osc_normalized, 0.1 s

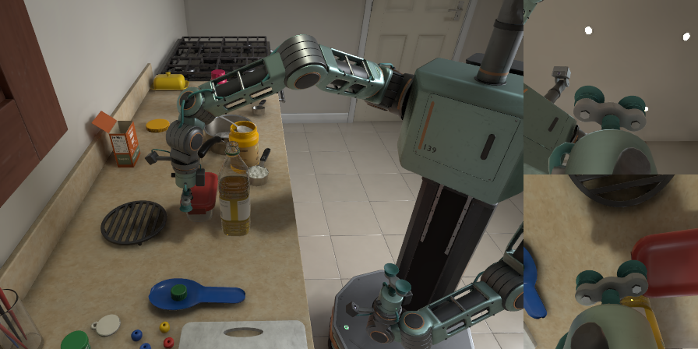R 636 -464 106, 11 -1 -99, -63 -77 -7, 40. L 438 38 63, 2 0 100, 52 86 -1, 40. Camera 1030 187 719, -59 -56 -58, -69 72 0

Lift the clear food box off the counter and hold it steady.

[-0.136, -0.094, -0.001, 0.007, 0.033, -0.030, -1.00, 0.000, 0.000, 0.000, 0.000, 0.000, 0.000, -1.00]
